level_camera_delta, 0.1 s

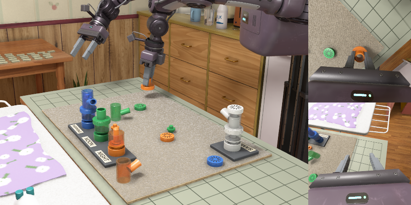R -268 346 1432, -47 70 -54, -76 0 65, 58. L -21 437 1408, -16 98 6, 36 0 93, 25. Base. Camera 1371, 0 35 94, 100 -1 0

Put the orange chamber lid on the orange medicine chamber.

R500500499 L491491449500500500494 B500500500
